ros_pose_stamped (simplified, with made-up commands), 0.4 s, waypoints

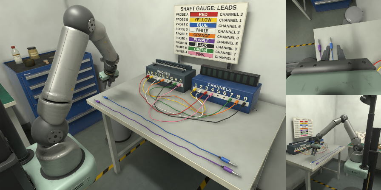R 474 297 95, 3 50 -87, 100 -5 0, 22. Base. Camera -68 -597 557, 60 64 -47, 70 -71 -7
pose: {position: {x: 0.4739, y: 0.2967, z: 0.0955}, orientation: {x: -0.699, y: -0.667, z: -0.187, w: 0.176}}
gripper: {position: 0.0220}
base: {forward: 0.0000, left: 0.0000, turn_left: 0.000}

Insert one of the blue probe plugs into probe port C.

pose: {position: {x: 0.4624, y: 0.3094, z: 0.0634}, orientation: {x: -0.691, y: -0.676, z: -0.186, w: 0.179}}
base: {forward: 0.0001, left: 0.0000, turn_left: 0.000}
